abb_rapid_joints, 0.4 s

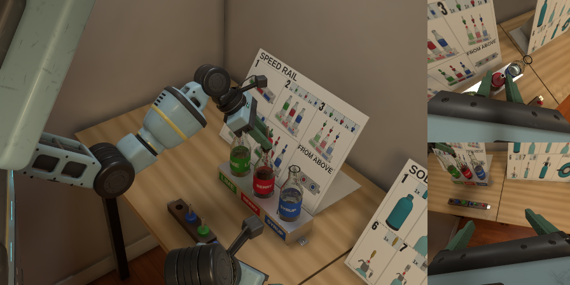R joints 63 29 -52 126 -134 88 33, 443 -50 1071, 50 42 -76, 65 -76 0, 110. L joints 52 11 15 77 25 -88 143, 640 362 990, 59 -26 -76, -41 -91 0, 28. Torso joints 505. Base. Camera 247 -536 1794, 21 74 -64, 96 -28 0
T_ROB_R: MoveAbsJ [62.8,29.5,-51.5,126.1,-133.8,88.3,32.9], vmax, fine, tool0;
T_ROB_R: g_MoveTo 110.0;
T_ROB_L: MoveAbsJ [51.7,11.2,14.9,77.4,24.7,-88.3,143.1], vmax, fine, tool0;
T_ROB_L: g_MoveTo 28.1;
Set_torso [505.4];
Set_base [0.0,0.0,0.0];

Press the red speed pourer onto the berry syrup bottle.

T_ROB_R: MoveAbsJ [62.9,29.3,-51.6,125.7,-133.8,88.3,32.8], vmax, fine, tool0;
T_ROB_L: MoveAbsJ [50.6,10.9,15.3,75.2,24.8,-85.3,141.6], vmax, fine, tool0;
T_ROB_L: g_MoveTo 0.0;
Set_base [-0.2,0.0,0.0];
